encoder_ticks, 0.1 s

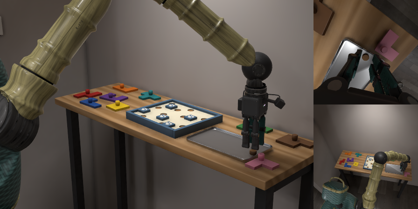R joints 143 9 -40 98 22 -49 28, 645 -630 50, 0 0 -100, -99 -16 0, 32. Torso joints 480. Base. Camera -530 -1276 597, 71 63 -31, 66 -75 -1
3673,2154,1592,3164,2304,1488,2367,32,480,0,0,2048

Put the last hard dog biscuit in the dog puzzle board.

3663,2160,1599,3169,2307,1508,2364,32,480,0,0,2048
